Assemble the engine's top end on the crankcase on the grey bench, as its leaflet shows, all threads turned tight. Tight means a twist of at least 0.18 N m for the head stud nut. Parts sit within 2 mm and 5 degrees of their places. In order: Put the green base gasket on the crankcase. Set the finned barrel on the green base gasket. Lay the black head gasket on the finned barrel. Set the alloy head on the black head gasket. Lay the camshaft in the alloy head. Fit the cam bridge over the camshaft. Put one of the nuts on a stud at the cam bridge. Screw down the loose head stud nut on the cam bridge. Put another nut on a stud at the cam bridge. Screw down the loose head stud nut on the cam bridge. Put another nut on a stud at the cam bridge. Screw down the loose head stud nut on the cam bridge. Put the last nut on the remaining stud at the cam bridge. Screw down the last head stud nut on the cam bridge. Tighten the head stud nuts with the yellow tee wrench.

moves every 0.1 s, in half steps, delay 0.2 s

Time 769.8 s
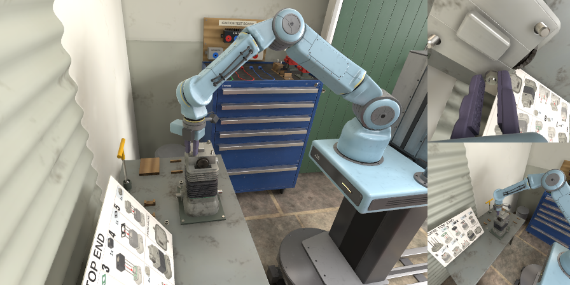C531 R491613420499600501587501451021e554523453

R506502503500444500500
R507500505500406500500
R505498507500392500500
R501500508500392500500e492530547
R497500510500390500500e490536547
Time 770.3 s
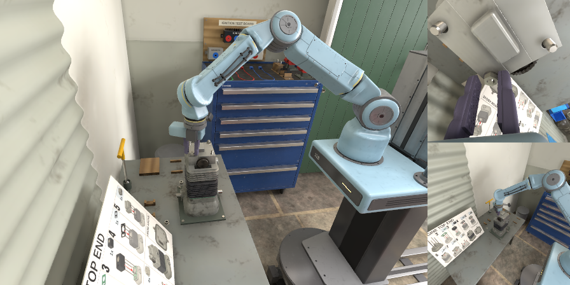C531 R492614420499600501600501499021e554527460

R495500509500390500500e489538543
R493500507500390500500e489540539
R491502507500390500500e490544535
R491502505500390500500e488546529
R492500501500390500500e489546525
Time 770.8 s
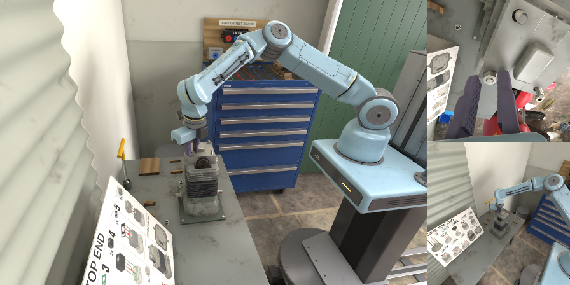C531 R492614422499600501560499580021e551535470

R490500499500390500500e487548521
R490500499500390500500e486548514
R490502497500388500500e488548513
R493500495500390500500e489548509
R495500493500392498500e490544503
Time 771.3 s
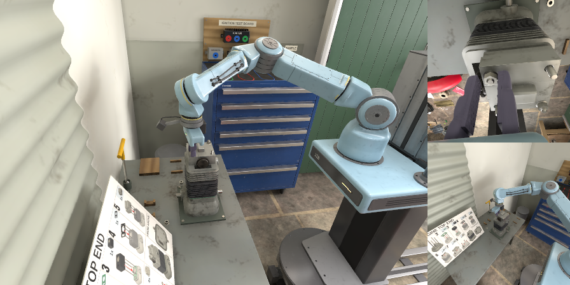C531 R489614422499600501450499587021e548550477

R495500491500392500500e488548501
R497502490500392500500e490544499
R499502492502390500500e492544499
R501500490502392500500e492546497
R503500490500392500500e494542497
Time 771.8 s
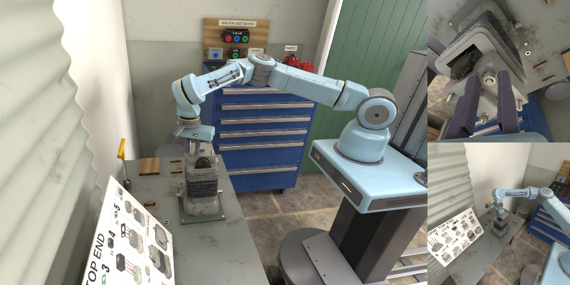C531 R488614420500600501400500501021e545563478

R505500491500390500500e494546497
R507500493500390500500e495544495
R507502495500388500500
R509502495500390500500e496542498
R508498497500392500500
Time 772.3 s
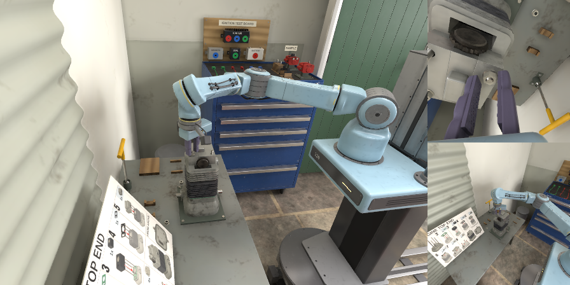C531 R489614418500600501449500414021e544575477

R510502499500390500500e499548494
R510502501500390500500e501550494
R508500503500392502500e501542494
R503500508500390502500e501542492
R501502510500404500479e501534492
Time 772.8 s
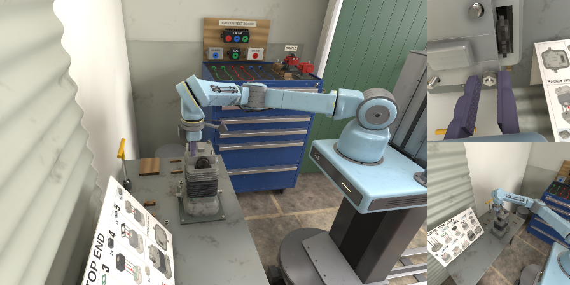C531 R491614418500600501549501413021e544587476

R499502506500448500500e500516496
hold
R500500502502498500500
hold
hold
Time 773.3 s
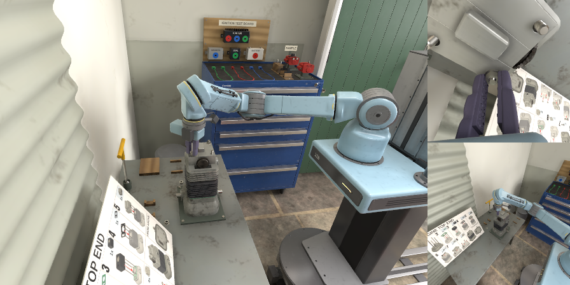C531 R492614419500600500588501452013e544592475

hold
hold
R498500500500548500500e500488504
R496500498500594500500
R496500498500610500500e500456514
R494500499500612500500e501460510
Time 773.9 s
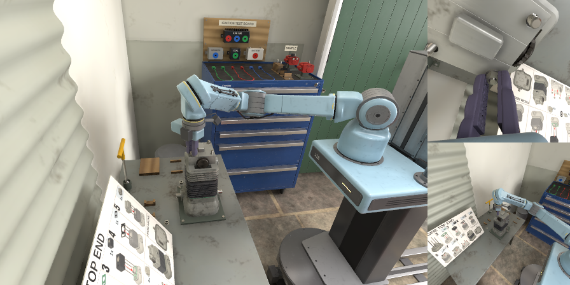C531 R491614419500600501574501433012e544591475

R494500499500610500500
R494500499500612500500e501454508
R496500502500610498500
R496500502500610498500e502452502
R496500503500612500500e503460504
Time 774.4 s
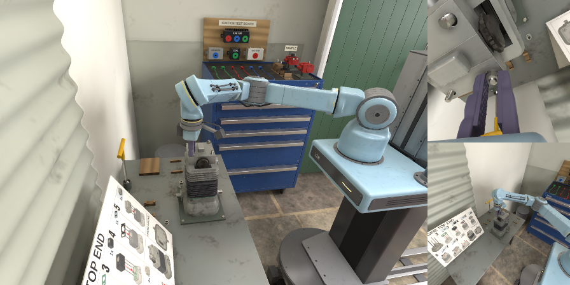C531 R489614419499600501469501405012e544576478

R498500504500610500500
R498500504500608500500e504456500
R500500504500610500500
R500500504500610500500e508452499
R502500504500610500500
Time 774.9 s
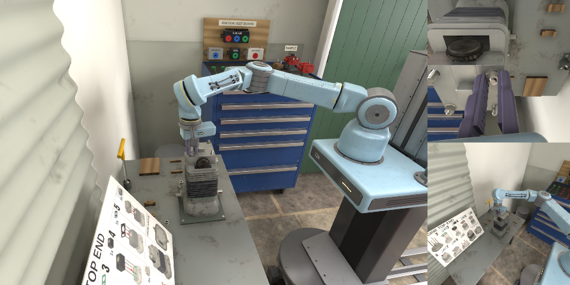C531 R489614420499600501405500470012e545567479

R502500504500612500500e507458495
R502500502498610500500
R504500502500610500500e509454491
R504500502500608500500
R504500500500608500500e510458487
